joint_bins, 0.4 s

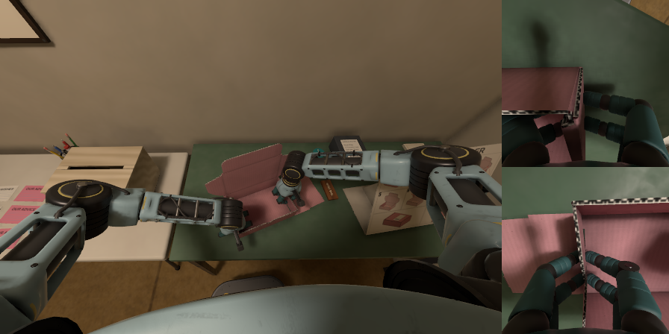R joints 64 42 -103 93 67 -62 -44, 426 -188 28, 0 0 -100, -23 97 0, 0, tips 18 -8 131, 19 6 127, -19 7 126, -19 -7 126. L joints 62 17 -113 98 45 -69 21, 348 25 9, 17 3 -98, -22 98 -1, 3, tips 19 3 105, 19 -17 107, -19 -16 106, -19 3 105. Torso joints 793. Base. Head -8 55. Camera 124 -11 703, 57 -8 -82, -14 -99 0

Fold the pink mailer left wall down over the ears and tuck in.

125 104 130 126 121 119 179 1 128 128 128 128 128 128 128 128 128 128 128 128 142 165 118 142 131 154 82 0 128 128 128 128 128 128 128 128 128 128 128 128 128 128 128 128 128 128
